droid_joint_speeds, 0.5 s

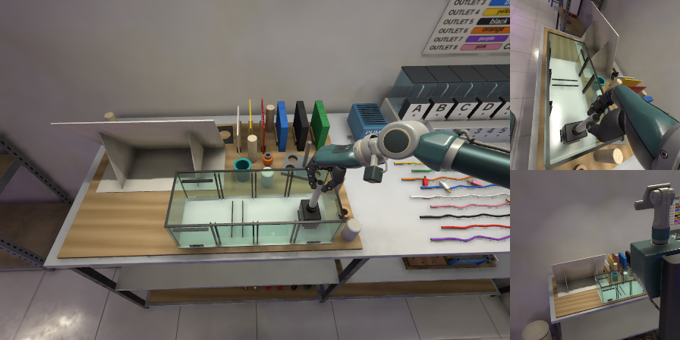R joints 81 65 -100 105 106 -39 -26, 491 -166 187, -10 11 -99, 57 82 4, 11, tips 16 32 124, 24 56 125, 6 59 125, -10 43 56, -22 42 51. Torso joints 774. Base. Head 0 52. Camera 129 -5 708, 62 0 -79, 0 -100 0

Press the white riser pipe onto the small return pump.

[-0.04, -0.01, 0.00, -0.02, -0.01, 0.03, -0.02, 1.00, 0.000, 0.000, 0.000, 0.000, 0.000, 0.000, 0.000, 0.000, 0.000, 0.000, 0.000, 0.000, 0.000, 0.000, 0.000, 0.000, 0.000, 0.000, 0.000, 0.00, 0.00]
